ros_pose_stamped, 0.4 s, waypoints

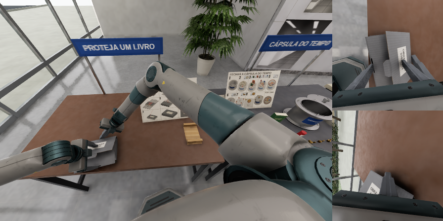R 619 240 26, 8 70 -71, -7 -70 -71, 0. L 482 263 58, 30 -3 -95, 95 -10 30, 104. Base. Camera 128 -26 689, 63 -24 -74, -36 -93 0
right_pose: {position: {x: 0.6192, y: 0.2400, z: 0.0256}, orientation: {x: -0.922, y: 0.049, z: -0.023, w: 0.383}}
right_gripper: {position: 0.0000}
left_pose: {position: {x: 0.4822, y: 0.2632, z: 0.0575}, orientation: {x: 0.735, y: 0.661, z: 0.104, w: 0.114}}
left_gripper: {position: 0.1043}
base: {forward: 0.0000, left: 0.0000, turn_left: 0.000}

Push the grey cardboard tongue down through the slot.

right_pose: {position: {x: 0.5998, y: 0.2426, z: 0.0303}, orientation: {x: -0.922, y: 0.048, z: -0.020, w: 0.383}}
right_gripper: {position: 0.0002}
left_pose: {position: {x: 0.4860, y: 0.2631, z: 0.0535}, orientation: {x: 0.734, y: 0.659, z: 0.111, w: 0.121}}
left_gripper: {position: 0.1041}
base: {forward: 0.0000, left: 0.0001, turn_left: 0.000}
